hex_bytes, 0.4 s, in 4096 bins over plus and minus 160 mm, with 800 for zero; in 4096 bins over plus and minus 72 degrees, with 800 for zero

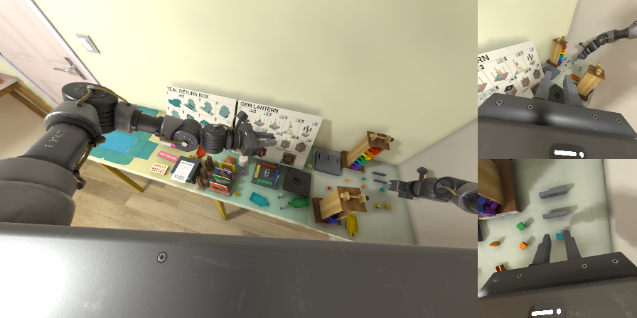R 742 742 302, 11 90 42, 97 0 -26, 26. L 116 447 365, 93 28 22, 23 -1 -97, 25. Base. Camera 796, 0 85 53, 100 0 0

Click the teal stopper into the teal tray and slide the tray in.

79D8088CF800800800C3F800800800800800800C6C800800800
